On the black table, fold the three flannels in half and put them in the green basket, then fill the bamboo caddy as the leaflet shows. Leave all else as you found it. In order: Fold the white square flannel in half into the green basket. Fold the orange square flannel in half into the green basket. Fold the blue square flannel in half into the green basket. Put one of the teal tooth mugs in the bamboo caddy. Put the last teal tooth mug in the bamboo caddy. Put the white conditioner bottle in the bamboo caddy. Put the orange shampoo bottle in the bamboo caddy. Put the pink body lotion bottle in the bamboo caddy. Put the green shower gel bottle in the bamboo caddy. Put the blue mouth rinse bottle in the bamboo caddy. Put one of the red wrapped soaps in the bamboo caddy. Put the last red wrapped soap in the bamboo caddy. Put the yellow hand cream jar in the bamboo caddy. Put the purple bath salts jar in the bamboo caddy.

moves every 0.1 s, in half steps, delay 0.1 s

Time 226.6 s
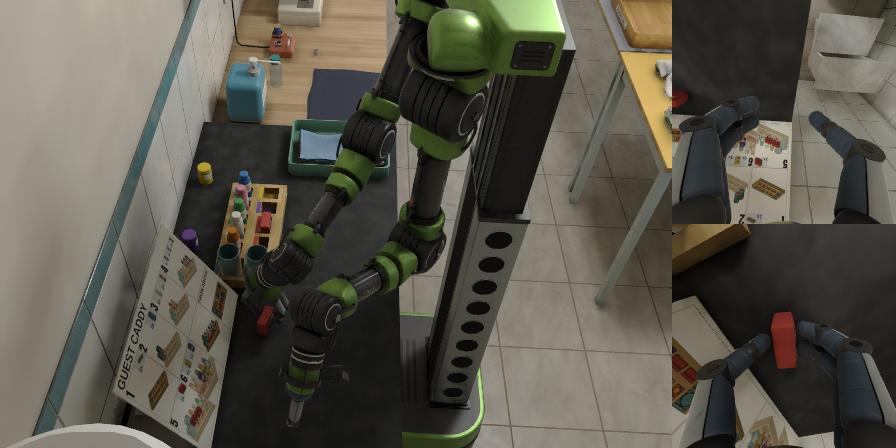C548 R465844485500600500595500469027t500478646i512521647m488522647e525757548 L486809407482598502494500400055t500537645i512465647m488465647e550780488

Rt500506500i500494500m500494500
Ri500493500m500494500
Rt500504499i500497499m500498499
Rt500507497i500495498m500496498
Rt500511495i500493496m500494497
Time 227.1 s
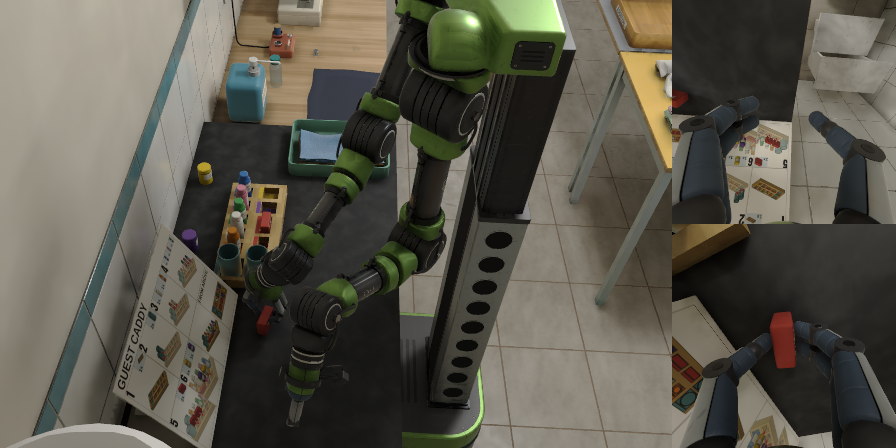C548 R465844485500600500595500469021t500481646i512518648m488518647e525757548 L486809407482598502494500400055t500537645i512465647m488465647e550780488

hold
Rt500509497i500492497m500493498
hold
hold
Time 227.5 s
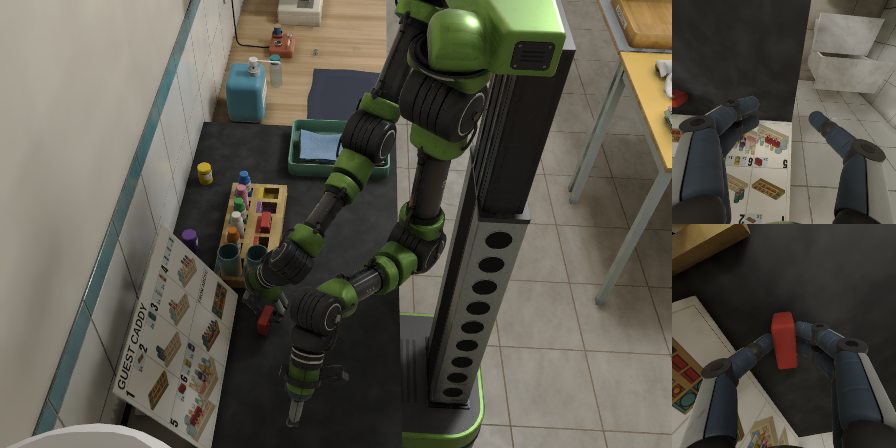C548 R465844485500600500595500469020t500482645i512518647m488519647e525757548 L486809407482598502494500400055t500537645i512465647m488465647e550780488

R501490502499502498500
R502480504496502497500
R504468507495500498500
R506464512495498498500
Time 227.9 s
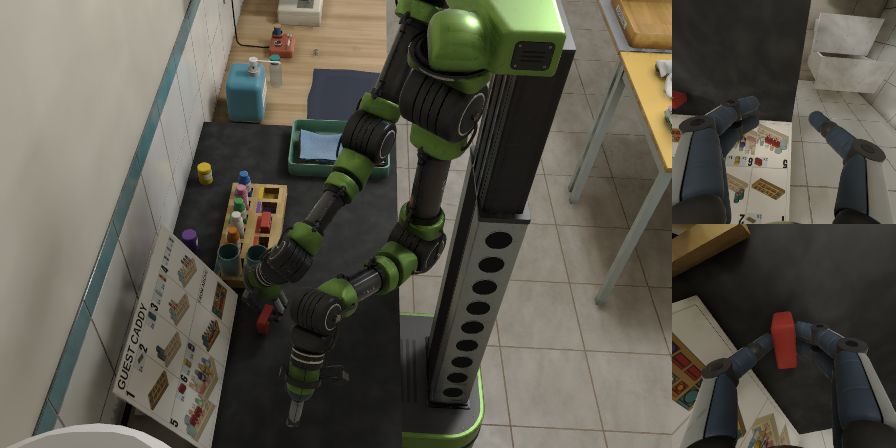C548 R465843485501600499595499468020t500482645i512518647m488519647e525757549 L486809407482598502494500400055t500537645i512465647m488465647e550780488

R511462521495498498500
R515460530497496499500
R522464538497494499500
R527468544500494500500
